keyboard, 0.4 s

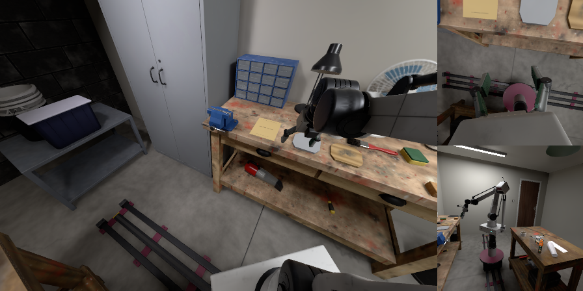R 308 399 467, 7 93 35, 97 1 -22, 90. Base. Head -12 42. Camera 582, 0 67 74, 100 0 0

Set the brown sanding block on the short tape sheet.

B -21 -24 -11.9
